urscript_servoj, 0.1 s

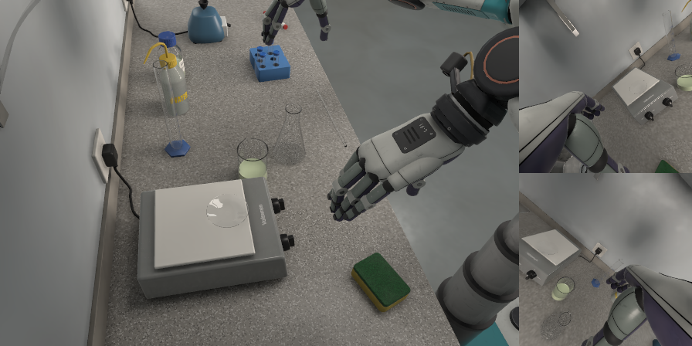R joints 55 64 -26 115 65 -95 34, 493 -329 310, 0 0 -100, 100 0 0, 93, tips 15 -10 122, 21 103 119, 4 105 123, -13 105 119, -28 101 98. L joints 91 38 -75 122 61 -98 79, 475 62 290, 0 0 -100, -100 0 0, 93, tips 15 10 122, 21 -103 119, 4 -105 123, -13 -106 119, -28 -102 98. Torso joints 511. Camera 691 364 705, -12 -66 -75, -99 17 1
servoj([0.9590, 1.1121, -0.4454, 2.0135, 1.1280, -1.6559, 0.5927]) # right
rq_move(0) # right
set_thumb([0.015, -0.010, 0.122]) # right
set_index([0.021, 0.103, 0.119]) # right
set_middle([0.004, 0.105, 0.123]) # right
set_ring([-0.013, 0.105, 0.119]) # right
set_little([-0.028, 0.101, 0.098]) # right
servoj([1.5960, 0.6550, -1.3084, 2.1319, 1.0689, -1.7024, 1.3754]) # left
rq_move(0) # left
set_thumb([0.015, 0.010, 0.122]) # left
set_index([0.021, -0.103, 0.119]) # left
set_middle([0.004, -0.105, 0.123]) # left
set_ring([-0.013, -0.106, 0.119]) # left
set_little([-0.028, -0.102, 0.098]) # left
set_torso([0.511])

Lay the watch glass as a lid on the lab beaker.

servoj([0.9915, 0.9854, -0.5346, 1.9866, 1.0104, -1.6671, 0.6395]) # right
servoj([1.5971, 0.6553, -1.3070, 2.1341, 1.0711, -1.7042, 1.3767]) # left
